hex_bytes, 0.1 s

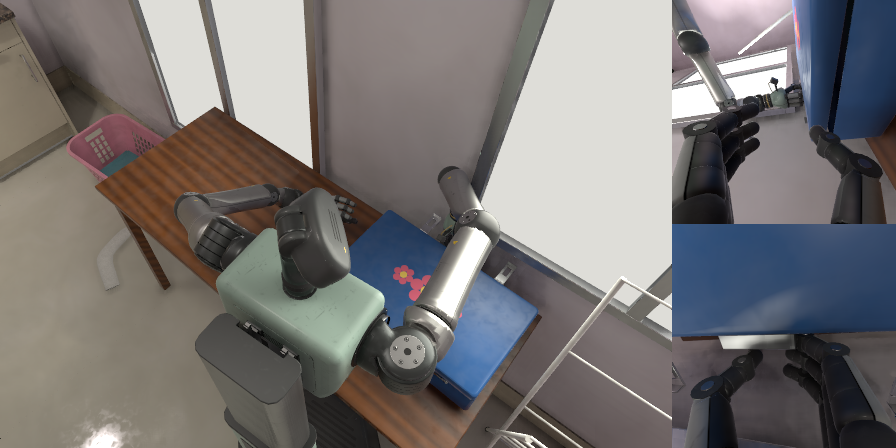R 390 1331 901, 15 98 -11, -71 18 68, 26, tips 0 -34 145, 23 4 144, 0 9 147, -23 4 144. L 46 1280 989, 92 -9 -39, 19 96 21, 58, tips 0 39 145, 23 -36 146, 0 -36 146, -23 -36 146. Base. Camera 1452, 0 80 60, 100 0 0

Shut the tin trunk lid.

7FF8048158028077FECB980080080080081380D8008008008008008008008008008008008008A4800800800800800800800800800800800800800800800
